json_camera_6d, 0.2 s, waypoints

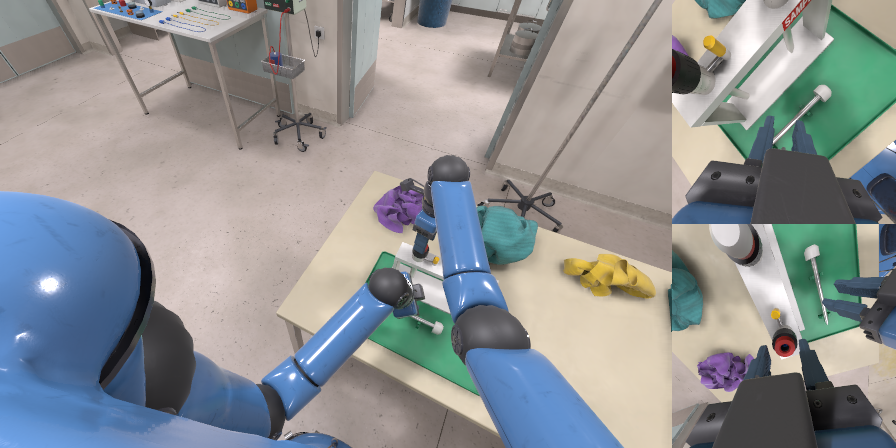R 223 43 816, 0 63 77, -62 61 -50, 42. L 189 192 821, 39 31 86, 12 91 -39, 28. Base. Camera 867, 0 -64 -77
{"right": {"position": [0.223, 0.043, 0.816], "rotation": [0.785, 0.479, -0.393, -0.619, 0.609, -0.496], "gripper": 0.042}, "left": {"position": [0.189, 0.192, 0.821], "rotation": [0.911, -0.259, -0.322, 0.123, 0.913, -0.389], "gripper": 0.028}, "base": [0.000, 0.000, 0.000]}

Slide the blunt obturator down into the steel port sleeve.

{"right": {"position": [0.273, 0.046, 0.767], "rotation": [0.788, 0.528, -0.316, -0.615, 0.688, -0.385], "gripper": 0.042}, "left": {"position": [0.194, 0.199, 0.824], "rotation": [0.933, -0.148, -0.329, 0.014, 0.926, -0.376], "gripper": 0.057}, "base": [0.000, 0.000, 0.000]}
